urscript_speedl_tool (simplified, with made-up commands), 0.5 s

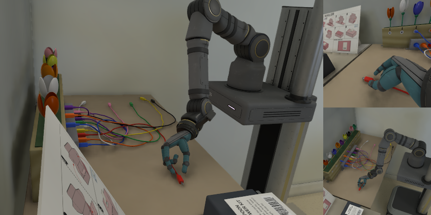R 80 390 646, 20 64 -74, -96 0 -26, 10, tips 13 24 104, 13 55 106, 5 37 62. Base. Camera 413, 3 33 94, 100 -10 0

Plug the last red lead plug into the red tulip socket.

speedl(in_tool([-0.006, 0.000, 0.010, 0.00, 0.00, 0.00]), a=5)
rq_move(224)
set_thumb([0.000, 0.000, 0.000])
set_index([0.000, 0.000, 0.000])
set_middle([0.000, 0.000, 0.000])
set_base([0.000, 0.000, 0.000])
